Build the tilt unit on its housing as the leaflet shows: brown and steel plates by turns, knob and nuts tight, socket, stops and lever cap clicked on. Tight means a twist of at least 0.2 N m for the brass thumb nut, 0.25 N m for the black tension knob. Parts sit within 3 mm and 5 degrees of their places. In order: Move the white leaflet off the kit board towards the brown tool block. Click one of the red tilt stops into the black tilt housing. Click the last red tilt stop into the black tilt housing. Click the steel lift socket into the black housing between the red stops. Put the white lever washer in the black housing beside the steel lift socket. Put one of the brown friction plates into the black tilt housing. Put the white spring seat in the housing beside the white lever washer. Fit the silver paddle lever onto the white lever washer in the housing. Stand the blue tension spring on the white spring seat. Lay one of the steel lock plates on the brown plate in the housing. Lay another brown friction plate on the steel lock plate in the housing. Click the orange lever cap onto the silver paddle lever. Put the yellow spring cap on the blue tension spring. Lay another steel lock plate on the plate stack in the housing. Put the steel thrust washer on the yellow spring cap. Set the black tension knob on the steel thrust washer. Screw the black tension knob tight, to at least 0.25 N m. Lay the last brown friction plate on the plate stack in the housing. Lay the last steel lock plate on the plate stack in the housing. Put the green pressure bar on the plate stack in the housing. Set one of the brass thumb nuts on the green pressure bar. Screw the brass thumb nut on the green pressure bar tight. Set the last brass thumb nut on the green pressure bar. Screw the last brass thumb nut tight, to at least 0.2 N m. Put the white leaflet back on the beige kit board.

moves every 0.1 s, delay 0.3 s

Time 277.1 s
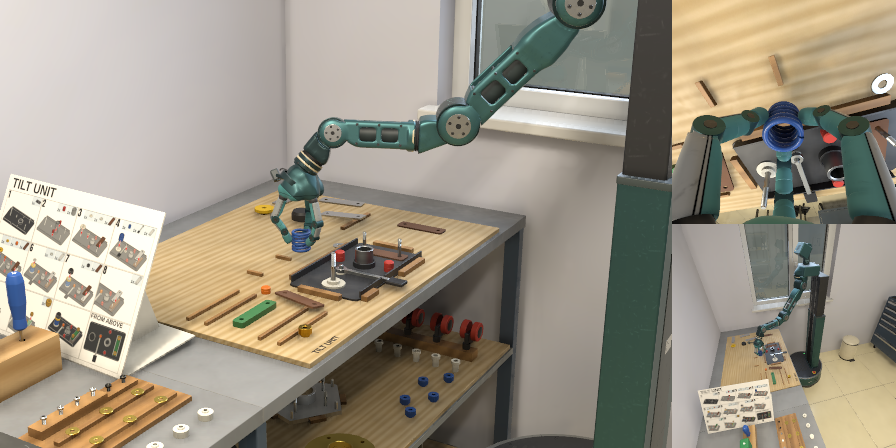C519 R480685789499600500598501521038t500472652i523513652m477514652e564626789

R525479453500487499500
R529489452500486499500
R530496453500486499500
R527506461500488499500
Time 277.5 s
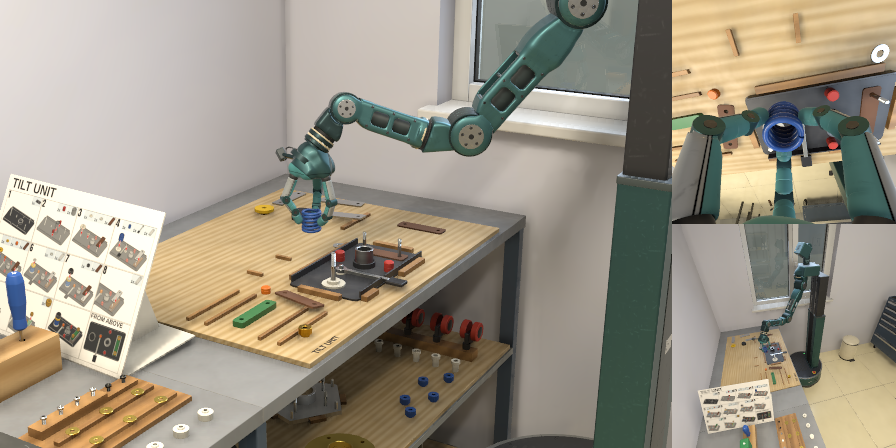C519 R488672772499600500593501536038t500472652i523513652m477513652e569630782

R521512472500491500500
R511510486
hold
R500500500499500499500
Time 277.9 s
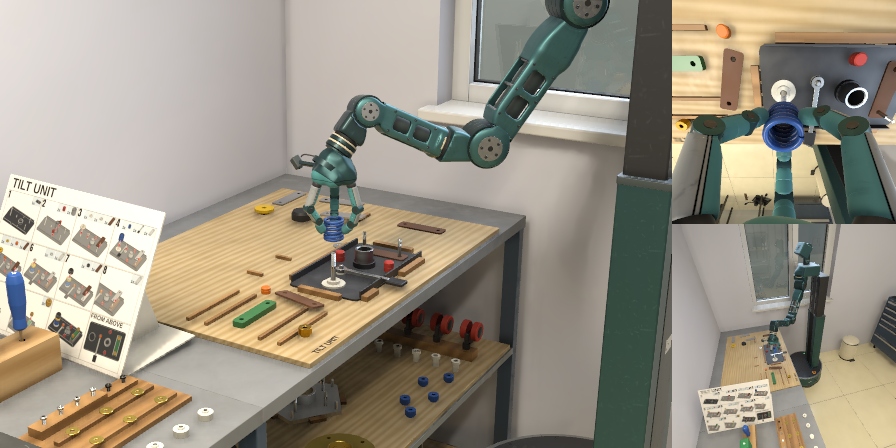C519 R500674754499600501585500552038t500472652i523513652m477513652e577635777

hold
hold
R496503505
R492508510
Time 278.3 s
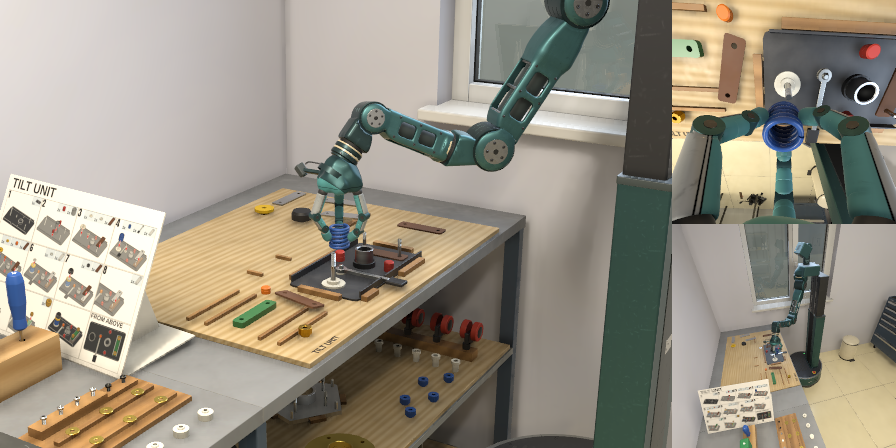C519 R500675754500600500585500552038t500472652i523513652m477513652e578635777

R492514511
R494519508
R498523504
R500524501
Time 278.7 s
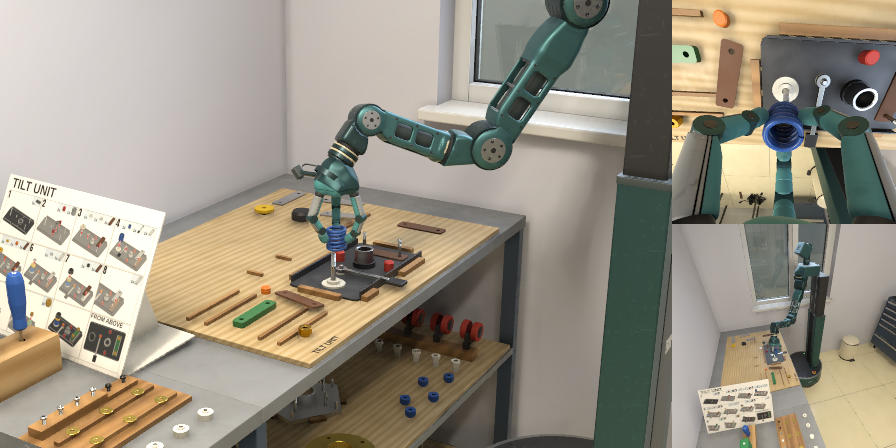C519 R498678757500600500585500552038t500472652i523513652m477513652e576635778

R501525500500500500500
R500524500
R500519500
R500512500
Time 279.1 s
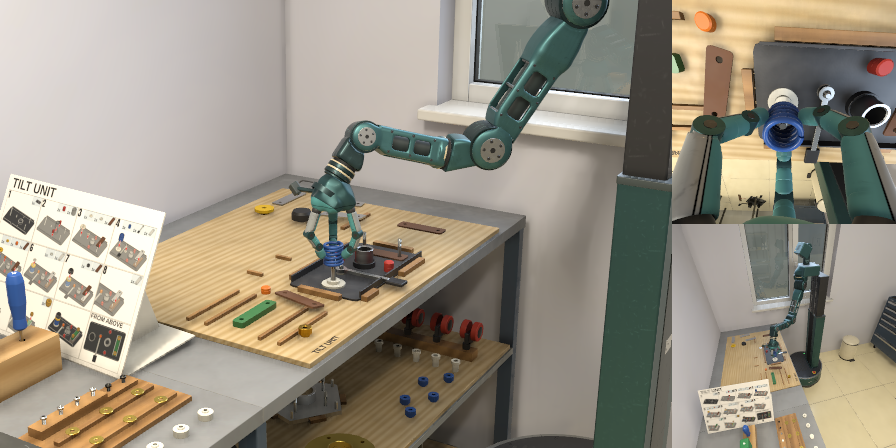C519 R497690758500600500585500552038t500472652i523513652m477513652e577635778

R500507500
R500505500
hold
hold
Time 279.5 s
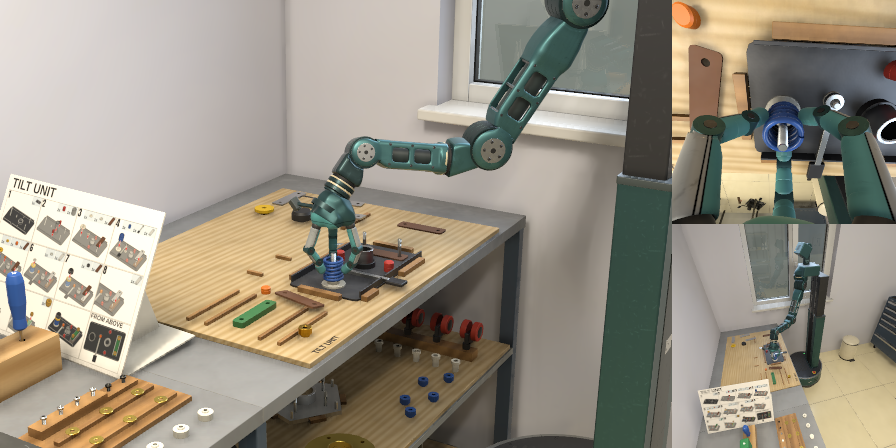C519 R497695758500600500585500552038t500472652i523513652m477513652e577635778

R500499500
Ri485490493m515490493
Ri485490493m515490493
Ri485490493m515490493
R501500500i485490493m515490493
R500501500i485490493m515490493
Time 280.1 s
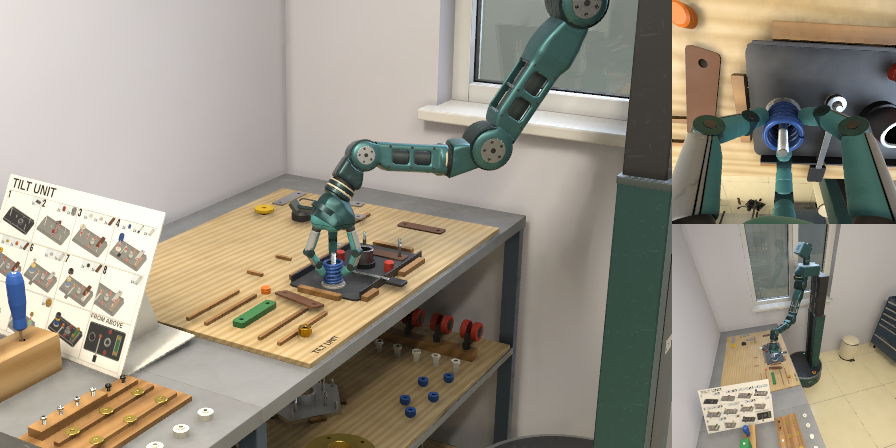C519 R497695758500600500585500552038t500472652i523513652m477513652e577635778

Ri485490493m515490493
Rt500513495i485490493m515490493
Ri485490493m515490493
Ri485490493m515490493
R501500500t500509497i489492495m511492495
Rt500503499i496497499m504497499
Rt500499500i501500500m499500500
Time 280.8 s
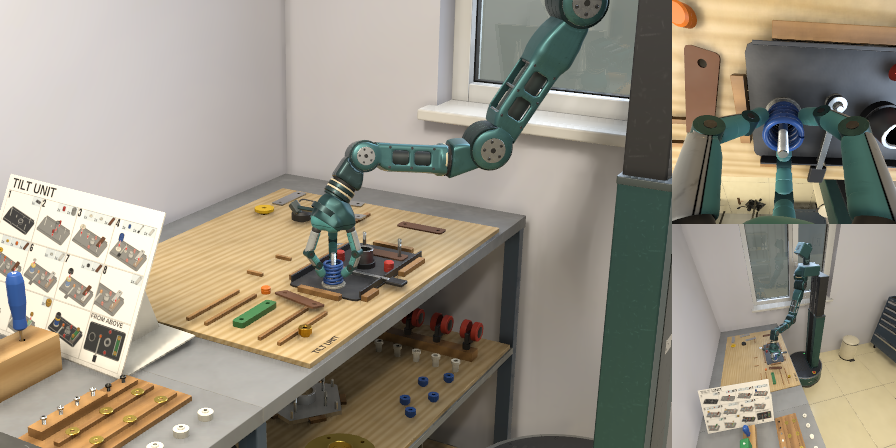C519 R497696758500600500585500552037t500472652i523513652m477513652e577635778

R500500500t500499500
Rt500498500i501501500m499501500
Rt500498500i502501500m498501500
Rt500495500i505503500m495503500
Rt500497500
Rt500498500
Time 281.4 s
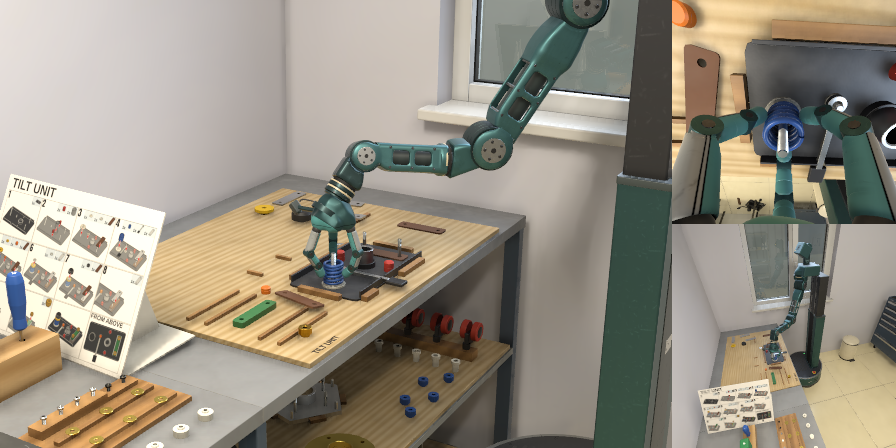C519 R497696758500600500585500552043t500469652i526515653m474515653e577635778

hold
hold
hold
R500486500
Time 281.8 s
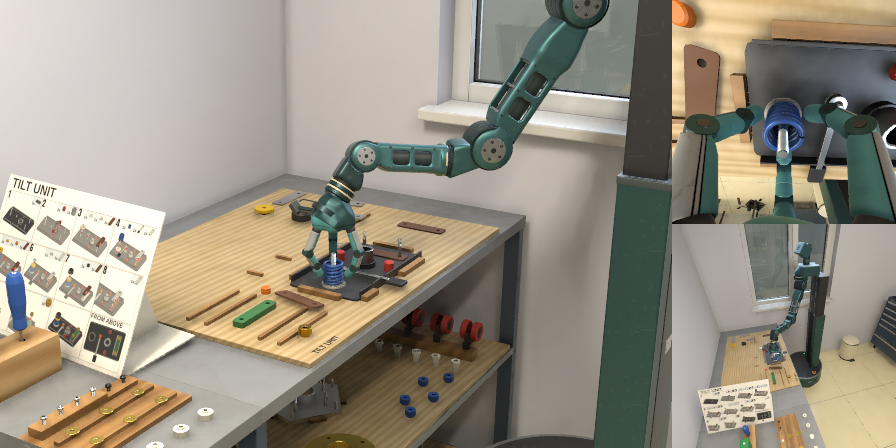C519 R497696758500600500585500552052t500466652i530517653m470517653e577635778

R500473500
R500466500
R501469500
R500480500
R500493500
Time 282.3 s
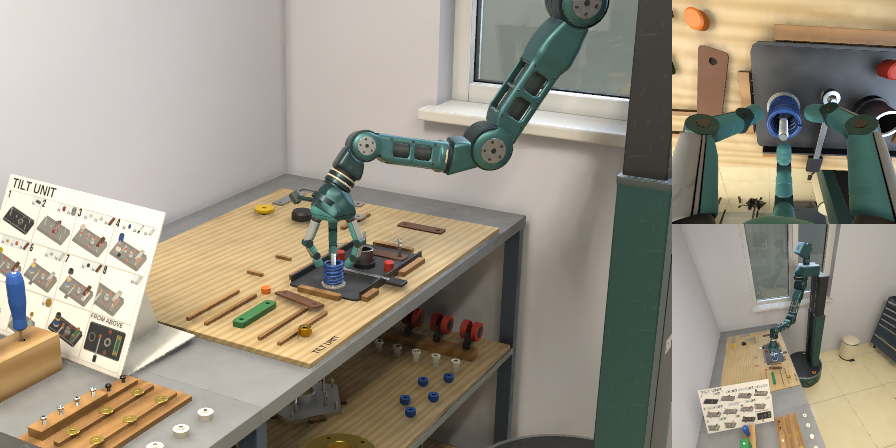C519 R497687758500600500585500552052t500466652i530517653m470517653e577635778

hold
hold
Rt500497501i502501501m498501501
Rt500485504i513507503m488507503
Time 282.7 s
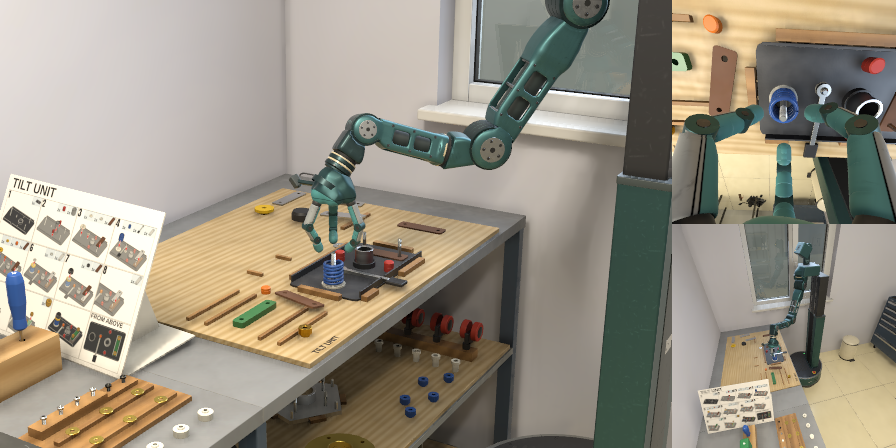C519 R497682758500600500585500552052t500466652i530517653m470517653e576635778

Rt500469504i528516503m472516503
Rt500463501i536521500m464521500
Rt500470497i530517496m470517496
Rt500480496i517510496m483510496
Rt500489497
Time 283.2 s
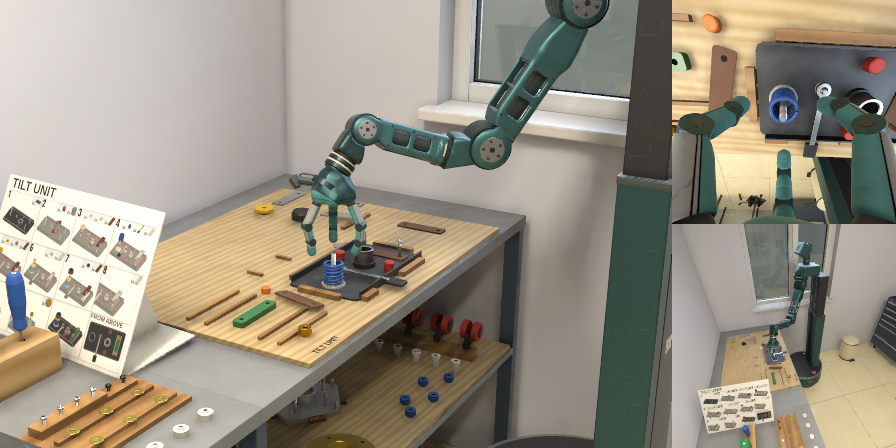C519 R497682758500600500585500552113t500435657i556532657m444532657e576635778

hold
hold
Rt500501500
R497495505500501500500t500510500i495497500m505497500
